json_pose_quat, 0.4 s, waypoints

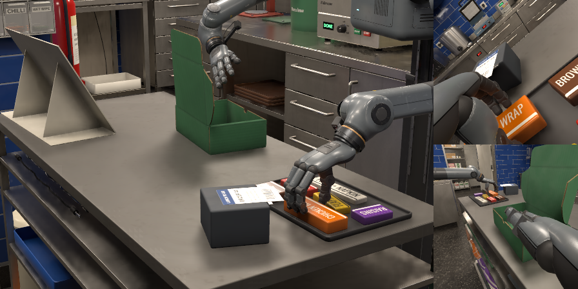R 427 -238 950, -47 45 -76, 58 81 12, 28, tips 58 103 74, 33 142 97, 6 153 101, -21 140 102. L 571 545 871, 18 5 -98, -97 -18 -19, 50, tips 17 -11 124, 26 -78 125, 6 -78 125, -15 -78 121. Base. Camera 1140 1725 1404, -29 -91 -30, -95 31 -1
{"right": {"position": [0.427, -0.238, 0.950], "rotation": [0.308, -0.269, -0.899, -0.159], "gripper": 0.028, "thumb": [0.058, 0.103, 0.074], "index": [0.033, 0.142, 0.097], "middle": [0.006, 0.153, 0.101], "ring": [-0.021, 0.140, 0.102]}, "left": {"position": [0.571, 0.545, 0.871], "rotation": [0.078, -0.766, 0.636, -0.056], "gripper": 0.050, "thumb": [0.017, -0.011, 0.124], "index": [0.026, -0.078, 0.125], "middle": [0.006, -0.078, 0.125], "ring": [-0.015, -0.078, 0.121]}, "base": [0.000, 0.000, 0.000]}

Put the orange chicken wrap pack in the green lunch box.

{"right": {"gripper": 0.027, "thumb": [0.058, 0.104, 0.074], "ring": [-0.022, 0.143, 0.099]}, "left": {"gripper": 0.034, "thumb": [0.017, -0.016, 0.124], "index": [0.026, -0.074, 0.125], "middle": [0.006, -0.075, 0.125], "ring": [-0.015, -0.071, 0.121]}}
